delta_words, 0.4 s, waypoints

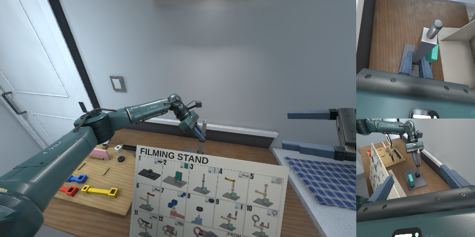R 288 181 242, -67 37 64, 61 -21 77, 110. L 113 365 428, 65 71 -28, -41 1 -91, 15. Base. Camera 532, 0 53 85, 100 0 0

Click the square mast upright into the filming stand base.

R right 0 L left 1 down 7 tipaway 0 close 15 B500500500
